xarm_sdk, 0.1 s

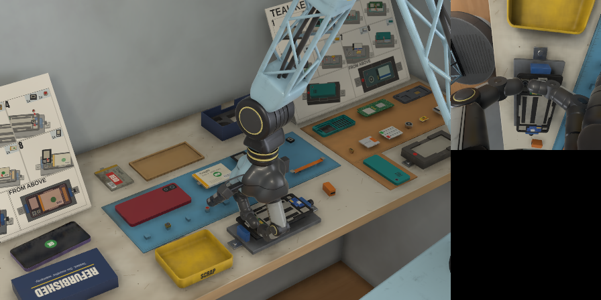R 514 99 889, 0 0 -100, 99 -10 0, 6, tips 0 -16 158, 30 120 162, 0 13 160, -30 120 161. Camera -302 940 1872, 61 -56 -56, -67 -74 1
arm.set_servo_cartesian([514.1, 99.0, 889.1, 179.8, -0.3, 84.0])
arm.set_gripper_position(32)
arm.move_thumb(0.0, -16.3, 157.7)
arm.move_index(30.3, 119.6, 161.6)
arm.move_middle(0.0, 12.8, 160.1)
arm.move_ring(-30.3, 120.4, 160.8)

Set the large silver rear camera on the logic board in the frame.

arm.set_servo_cartesian([514.1, 99.0, 888.9, 179.8, -0.3, 84.0])
arm.set_gripper_position(42)
arm.move_thumb(0.0, -17.3, 157.7)
arm.move_index(30.3, 120.7, 161.0)
arm.move_middle(0.0, 13.8, 160.1)
arm.move_ring(-30.3, 119.8, 161.2)
